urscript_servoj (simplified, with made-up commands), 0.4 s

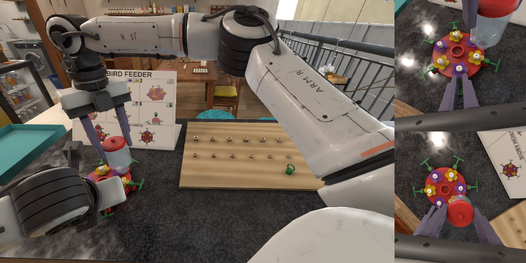R joints 116 17 -109 67 -63 91 -138, 544 -116 151, -1 -1 -100, 7 -100 1, 60. L joints 80 13 -83 110 47 -93 81, 483 -37 44, 55 -12 -82, -22 -98 0, 11. Torso joints 370. Base. Head -40 34. Camera 138 -57 437, 63 -53 -56, -65 -76 0
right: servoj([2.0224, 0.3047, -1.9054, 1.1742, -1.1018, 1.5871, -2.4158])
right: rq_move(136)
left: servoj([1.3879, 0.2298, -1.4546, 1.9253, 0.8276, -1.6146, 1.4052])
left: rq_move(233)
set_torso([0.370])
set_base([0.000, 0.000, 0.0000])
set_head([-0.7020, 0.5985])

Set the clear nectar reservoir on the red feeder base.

right: servoj([1.9573, 0.1077, -1.8741, 0.9340, -1.1137, 1.5995, -2.5759])
right: rq_move(152)
left: servoj([1.3871, 0.2307, -1.4547, 1.9263, 0.8270, -1.6134, 1.4052])
left: rq_move(241)
set_head([-0.7004, 0.5985])
